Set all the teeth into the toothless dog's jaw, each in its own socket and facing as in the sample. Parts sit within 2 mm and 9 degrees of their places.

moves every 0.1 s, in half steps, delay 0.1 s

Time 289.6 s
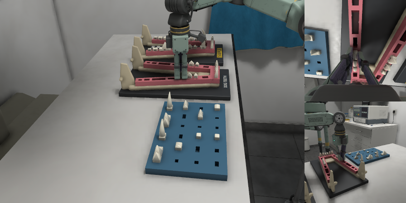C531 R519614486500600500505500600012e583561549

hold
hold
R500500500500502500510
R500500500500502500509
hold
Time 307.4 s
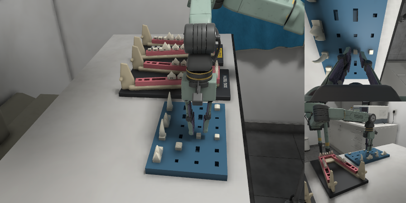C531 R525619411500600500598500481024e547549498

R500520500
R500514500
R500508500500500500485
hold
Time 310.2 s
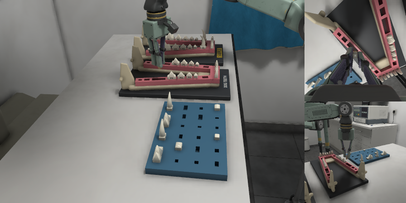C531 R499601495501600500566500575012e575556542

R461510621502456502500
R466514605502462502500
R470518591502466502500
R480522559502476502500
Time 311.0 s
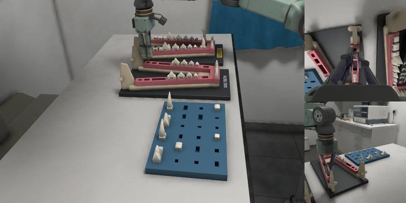C531 R490607525500600500533500594012e577561545

hold
hold
R498516498
R498528498
R498530498
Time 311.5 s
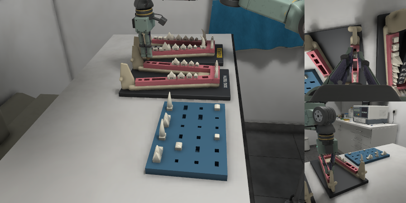C531 R490609525500600500533500594012e576562545

R500520498
R500514500
R500512500
R500508500
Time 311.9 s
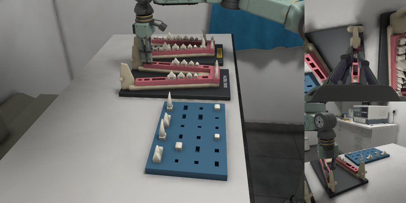C531 R489613525500600500533500594012e577564545

hold
hold
R500500500500500500510
hold
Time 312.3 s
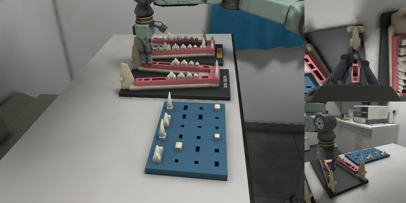C531 R489614525500600500533500594013e577564545

hold
hold
R500488500
R500466500
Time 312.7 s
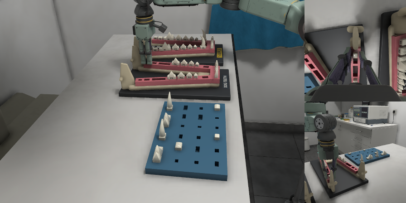C531 R489614525500600500533500594023e577564545

R509454480500506500500
R522460445500518500500
R536476413500530500500
R544484394500538500500
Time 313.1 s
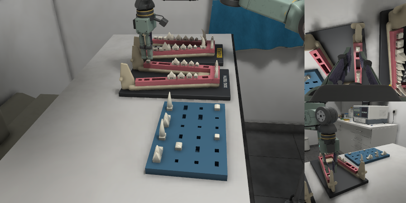C531 R492606518500600501541500591023e577559545

R547492388498540500500
R549498382498542500500
R549502384498542498500
R549502382498542498500
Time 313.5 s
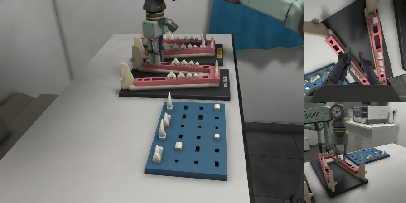C531 R502605494499600501565500576023e576556543

R547504386498540500500
R549506384498540500500
R549508386500542498500
R549508384500542498500
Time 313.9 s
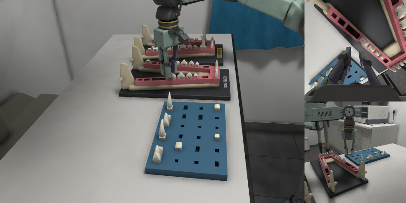C531 R512605470499600500584500554023e570553537

R547508384498542500500
R549510384498542500500
R547512386498540500500
R547514386498540500500
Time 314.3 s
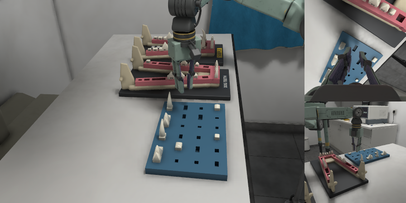C531 R522608446500600501596500527023e561548525

R547516384498542500500
R547518388498542500500
R544522394500538500500
R538526409500532500500
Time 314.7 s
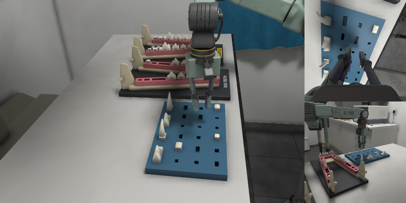C531 R532611422500600500600500497023e551545507

R529526431498526500500
R520526457498518500500
R509520476
R502510492498502500500
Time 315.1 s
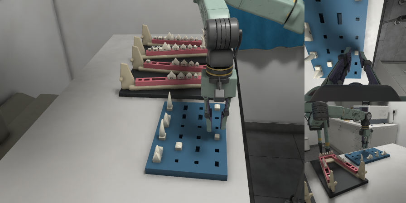C531 R537617409500600501598500481023e548546498

hold
hold
R500500500500500500500
R500502500
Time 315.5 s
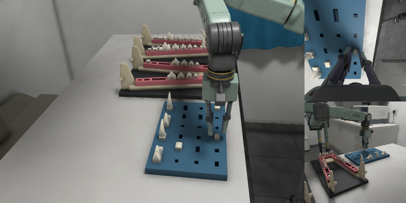C531 R538617409500600500598500481023e548546498

R500512500
R498524500
R500526498
R500520500
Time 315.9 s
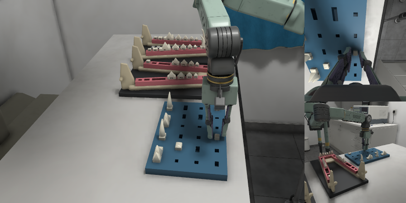C531 R537621408500600500598500481023e547548497

R500512500
R500508500500500500486
hold
hold
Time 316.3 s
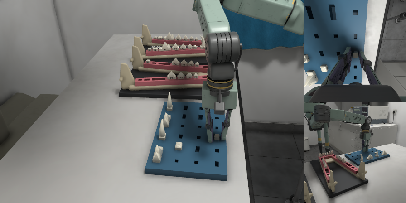C531 R537623408500600500598500481017e547549497

hold
hold
hold
R500496500500500500496
R500482500
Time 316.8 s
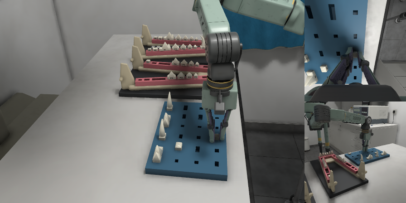C531 R537623408500600500598500481012e547548497

R498464502
R496438506500498500500
R489422516500492500500
R466432547500470500500
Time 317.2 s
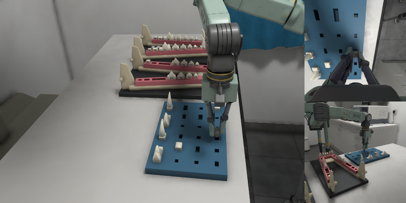C531 R537613409500600500598500482012e549543499

R441454582500448500500
R426472605500436498500
R421480611500432500500
R426486607502432500500
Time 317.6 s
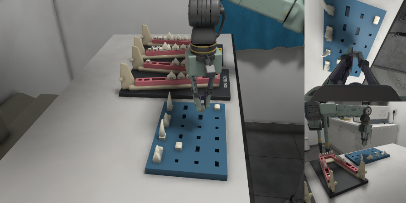C531 R525604426501600499598500518012e554547514

R421490611502430502500
R423492609502430500500
R421494609502430500500
R424498607502432500500
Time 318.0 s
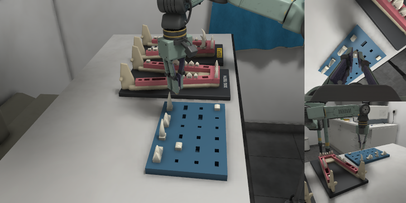C531 R509602449501600500578500563012e559553525

R423500609500432502500
R423504609500430502500
R426506605502432502500
R432514593502440502500
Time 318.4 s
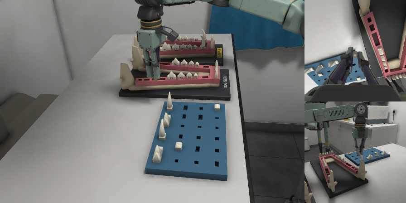C531 R493602472501600499539500592012e561557529

R443520578502450502500
R460524552502464502500
R477524529502478502500
R490518512
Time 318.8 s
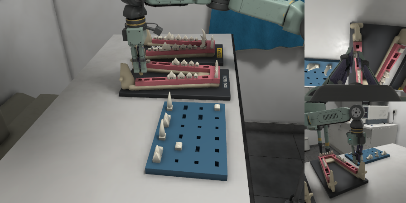C531 R483606487500600500508500600012e561560530

R496508502500496500500
hold
R500498498500500500500
R500502500
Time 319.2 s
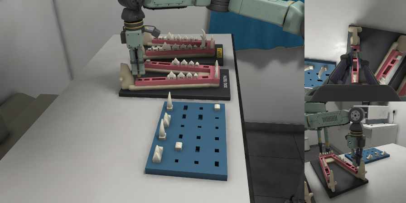C531 R482607488500600500505500600012e561561530

R502514500
R502528498
R502528498
R500520498
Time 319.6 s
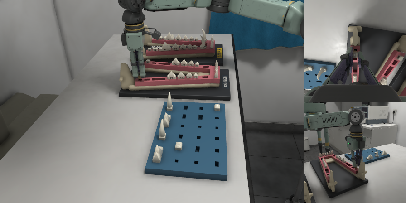C531 R482611487500600500505500600012e561563530

R500514500
R500512500
hold
hold
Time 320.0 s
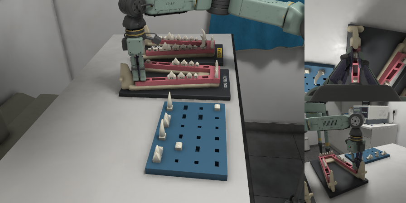C531 R482614487500600500505500600012e561564531

hold
R500500500500500500510
R500500500500500500509
hold
hold
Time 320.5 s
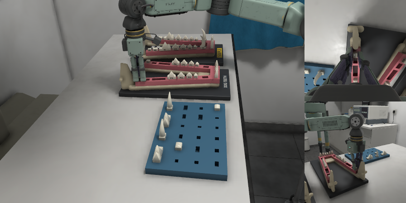C531 R482614487500600500505500600020e561564531

hold
hold
R502488500500502500500
R504466498500504500500
R523448485500518500500
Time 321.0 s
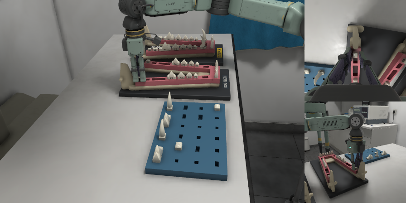C531 R483612487500600500506500600022e561563531

R552448464500540500500
R580460447500562500504
R597478436500574500500
R603498432500582498500
